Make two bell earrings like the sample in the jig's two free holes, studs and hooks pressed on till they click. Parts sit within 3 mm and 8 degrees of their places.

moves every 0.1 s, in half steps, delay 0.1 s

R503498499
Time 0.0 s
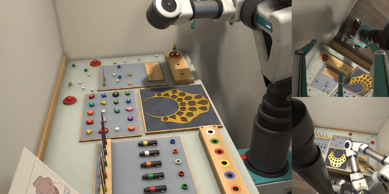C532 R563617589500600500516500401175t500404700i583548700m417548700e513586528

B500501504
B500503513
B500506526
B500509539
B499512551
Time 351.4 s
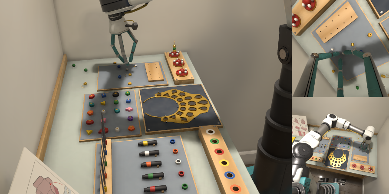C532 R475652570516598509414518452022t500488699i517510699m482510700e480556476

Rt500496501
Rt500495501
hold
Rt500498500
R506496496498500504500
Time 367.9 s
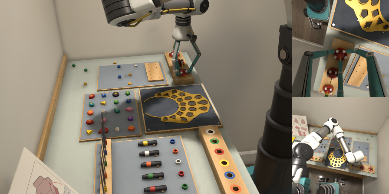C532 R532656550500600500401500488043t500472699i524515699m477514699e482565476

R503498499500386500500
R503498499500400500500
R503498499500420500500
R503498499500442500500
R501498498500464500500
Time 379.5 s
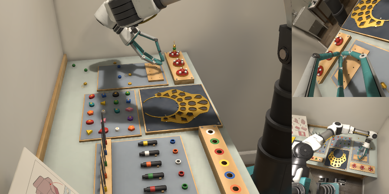C532 R512648558578560483438578492007t500492699i509506700m492505700e487571490

R558508463520518452500
R556512469517514464500e517526516
R550516477510508476500e513516510
R541514484
hold
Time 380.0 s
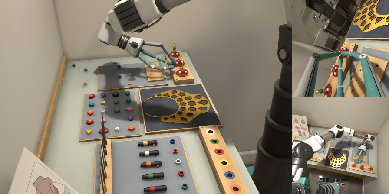C532 R524649551590538480463592507007t500492699i509506700m492505700e489575492

hold
R505498498502500501500
hold
hold
hold
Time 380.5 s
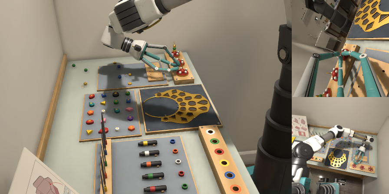C532 R526650551590537480464593508007t500492699i509506700m492505700e489575492

R503500499
R504502500
R507504499
R507504499
R507506499
R504508500
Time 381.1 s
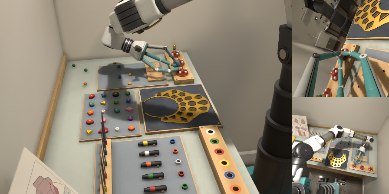C532 R527651551590537480464593508007t500492699i509506700m492505700e490576492

R504508500
R504506500
R505504498
hold
hold
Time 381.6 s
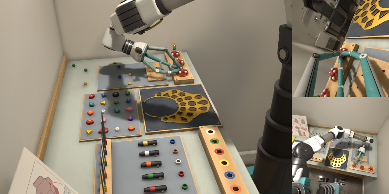C532 R527653551590537480464593508006t500492699i509505700m492505699e490577493

R503502497
hold
hold
hold
R503496499
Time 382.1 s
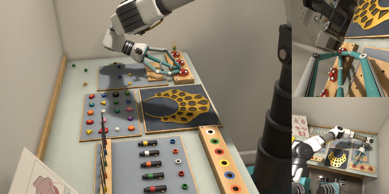C532 R527654551590537480464593508006t500492699i509505700m492505699e491577493

hold
hold
hold
hold
hold
hold
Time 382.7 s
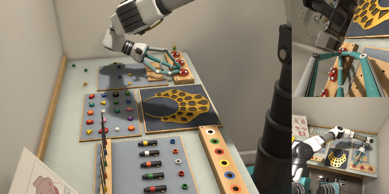C532 R527654551590537480463593508006t500492699i509505700m492505699e491577493

Ri497500499m503500499
Ri499500500m501500500
R503494499t500499500i501500500m499500500
R503492499t500498500i501501500m499501500
R498490499t500497500i502501500m498501500
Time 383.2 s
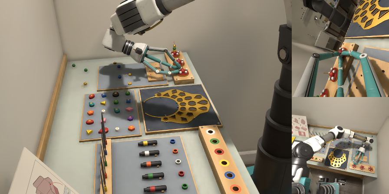C532 R527653551590537480463593508010t500490699i511506700m490506700e490577493

R494488500t500497500i502502500m498502500
R484486502t500494500i505503500m495503500
R479486504i503502499
R481490503t500496500
hold
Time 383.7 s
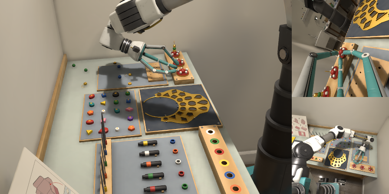C532 R523651552590537480463593508022t500483699i515509700m485509700e490576494

hold
hold
hold
R497490501501500507500
R493482501503500514500
R491474501507500531500
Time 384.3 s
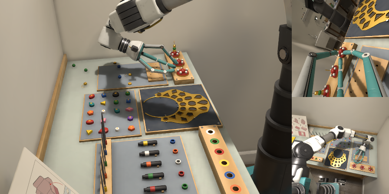C532 R523651552590539480462592509022t500483699i515509700m485509700e490574493

R498472499509500542500
R503472497512500555500
R510472496513500559500
R512472496516500563500
R513474495516500563500
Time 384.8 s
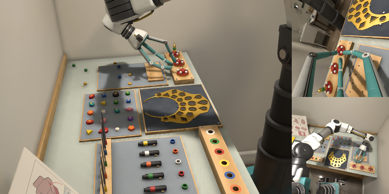C532 R521648552569570484431571515022t500483699i515509699m485509700e481561480

R514474497516500561500
R515476495515500558500
R514476497513500553500
R514478497512500546500
R512482498509500536500
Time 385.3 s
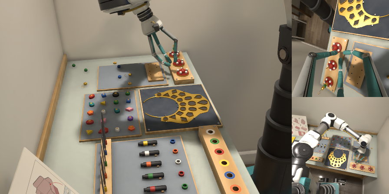C532 R521645552536593492409537521022t500483699i515509699m485509700e479553471

R510486497506500526500
R505490498504500517500
hold
hold
hold
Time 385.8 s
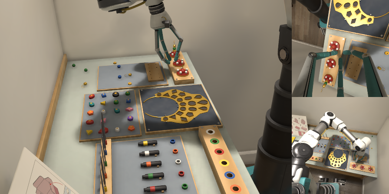C532 R521644552524597495406525522022t500483699i515509699m485509700e478552470

hold
R503498499t500505501i499500501m501499501
Rt500525502i494499506m505497506
Rt500556496i488497511m510493510
Rt500578479i487498510m510493510
Rt500564473i488498504m509493505
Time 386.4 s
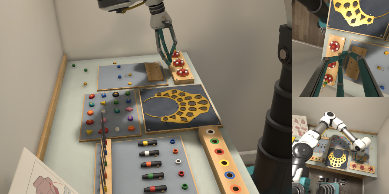C532 R521644552524597495406525522037t500557689i504508712m493503712e478552470

Ri490497501m508495501
Rt500510492
Rt500498501i495497499m505499499
Rt500482512i498496490m502501491
Rt500453523i506497466m496506467
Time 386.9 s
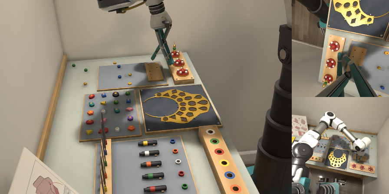C532 R521644552524597495406525522042t500570680i498507711m501495709e478552470

Rt500437520i513501443m488511445
Rt500452510i511500447m485513451
Ri509503470m489510476
Rt500489502i503502489m496506492
Rt500493500i504502497m497502496
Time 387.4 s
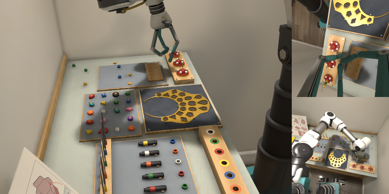C532 R521644552524597495406525522010t500507699i512507648m488507650e478552470

hold
R507496499501508503500
R514494497503522503500
R526492495504542506500e504520510
R533490494505564509500e508532518
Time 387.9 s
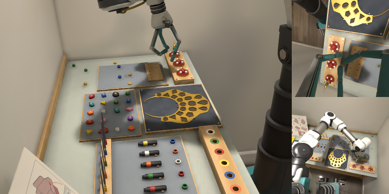C532 R522643552521597493409522535009t500500699i513508646m486508646e479553471

R537490494505576509500e509534525
R535490493503578508500
R530498495502566505500
R521512496500546504500
R512518496
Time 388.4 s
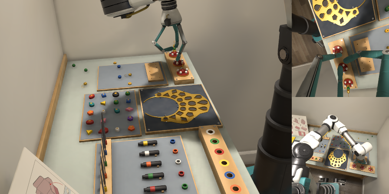C532 R528643551512598487433518572009t500500699i513508646m486508646e480558477

R507514499
R505506498500504500500
hold
hold
hold
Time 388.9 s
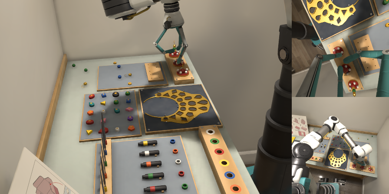C532 R528645551512598487435518574009t500500699i513508646m486508646e481560478

R502510501
R501522503
R501530503
R502530501
R503524499
R503518499
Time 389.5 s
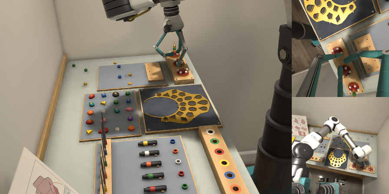C532 R528650551512598486436518574009t500500699i513508646m486508646e481562479

R503514499
R501512498
R502510496
R502512496t500500501
hold
